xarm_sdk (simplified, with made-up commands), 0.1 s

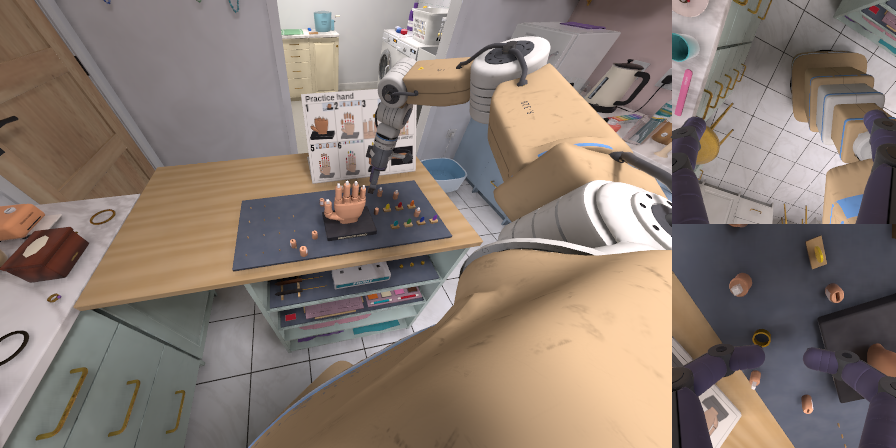R 444 -508 80, 10 9 -99, -62 78 0, 28, tips 0 -22 130, 0 22 130. L 305 298 336, 0 0 -100, 0 -100 0, 126, tips 0 75 146, 0 -74 147. Base. Head -40 48. Camera 80 -53 535, 51 -43 -74, -65 -76 0
right.set_servo_cartesian([443.6, -508.2, 80.2, 179.8, 7.6, -141.6])
right.set_gripper_position(187)
right.move_thumb(0.0, -22.4, 130.1)
right.move_index(0.0, 22.0, 130.4)
left.set_servo_cartesian([304.9, 297.6, 336.2, -179.9, 0.1, 0.0])
left.set_gripper_position(850)
left.move_thumb(0.0, 74.6, 146.0)
left.move_index(0.0, -74.0, 146.6)
base.move(0.0, 0.0, 0.0)
head.move(-40.3, 47.9)

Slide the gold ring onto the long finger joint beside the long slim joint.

right.set_servo_cartesian([457.5, -511.4, 68.6, 180.1, 7.7, -144.7])
right.move_thumb(0.0, -23.1, 129.9)
right.move_index(0.0, 22.1, 130.4)
left.set_servo_cartesian([305.0, 297.7, 336.3, -179.9, 0.1, 0.0])
base.move(0.0, 0.1, 0.0)
